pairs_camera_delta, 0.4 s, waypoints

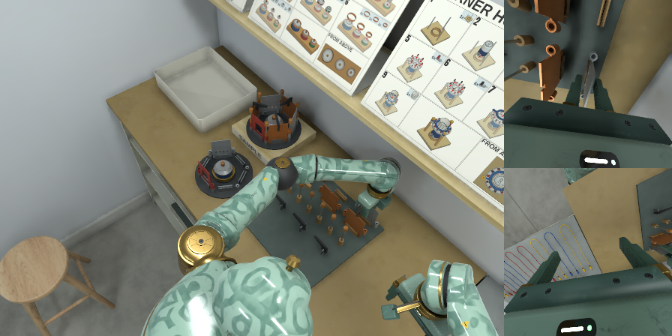R 325 316 812, 1 59 81, -44 -72 53, 110. L 369 137 1256, 1 59 81, 80 -49 35, 23. Base. Camera 1169, -1 -59 -81

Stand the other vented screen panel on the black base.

R: position x=-1 y=+0 z=-1 rotation rx=+0.1 ry=+0.1 rz=-0.1 | L: position x=-1 y=+1 z=+2 rotation rx=+0.4 ry=-0.1 rz=-0.6 grip=-23 | base forward=+0 left=+0 turn_left=+0.0
